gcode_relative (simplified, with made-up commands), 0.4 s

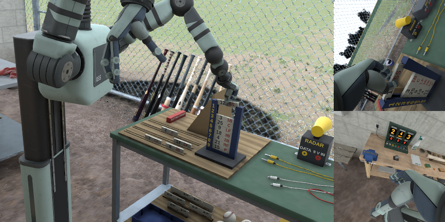R 398 -425 601, 48 -6 -88, -70 -63 -34, 81, tips 13 -10 103, 18 89 104, 3 90 105, -11 90 102. L 534 385 276, -7 11 -99, -55 -83 -5, 4, tips 12 -27 104, 18 -45 105, 4 -43 105, -10 -40 102. Base. Camera 599 -1021 766, -21 90 -37, 96 26 7

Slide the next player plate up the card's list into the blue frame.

T1 G91 G1 X-0.1 Y0.7 Z0.2
T2 G91 G1 X-0.2 Y0.1 Z-2.3 A-0.4 B-0.8 C0.1 S0.0
